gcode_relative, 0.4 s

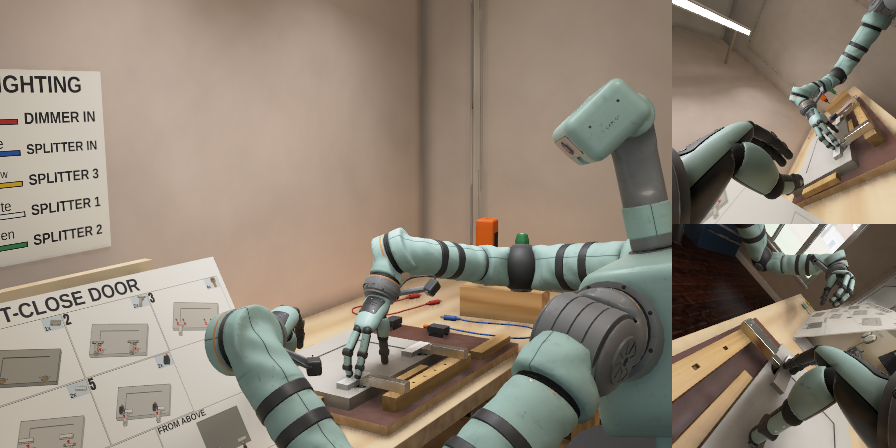R 510 74 58, 1 3 -100, -4 100 3, 80, tips 12 -7 104, 18 85 106, 3 87 104. L 479 307 146, 29 -57 -77, -34 69 -64, 22, tips 13 -22 104, 18 -56 105, 4 -57 106. Base. Camera -233 1136 490, 60 -79 -15, -80 -60 -2

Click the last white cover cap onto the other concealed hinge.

T1 G91 G1 X4.0 Y-12.1 Z28.6 A0.0 B0.0 C0.0 S56.6
T1 M100 (thumb) 0.0 12.5 0.0
T1 M100 (index) -0.1 -11.1 0.0
T1 M100 (middle) 0.0 -12.4 0.2
T2 G91 G1 X0.8 Y0.4 Z-0.5
